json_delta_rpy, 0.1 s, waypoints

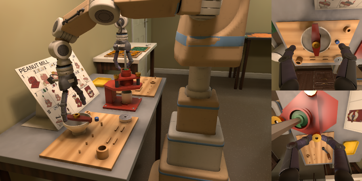R 391 -43 185, 0 0 -100, 99 -16 0, 20, tips 0 -19 146, 0 18 146. L 481 322 113, -11 0 -99, -1 -100 0, 126, tips 0 72 146, 0 -71 147. Base. Camera 65 969 478, 23 -90 -37, -97 -24 -2

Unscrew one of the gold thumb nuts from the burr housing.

{"right": {"position": {"x": 0.3, "y": 0.1, "z": 0.7}, "rotation": {"roll": 0.0, "pitch": 0.0, "yaw": -0.5}, "grip": 0.05, "thumb": {"thumb_x": 0.0, "thumb_y": 3.5, "thumb_z": -1.5}, "index": {"index_x": 0.0, "index_y": -5.5, "index_z": -1.5}}, "left": {"position": {"x": -0.2, "y": 0.1, "z": 0.0}, "index": {"index_x": 0.0, "index_y": -0.6, "index_z": -0.1}}}
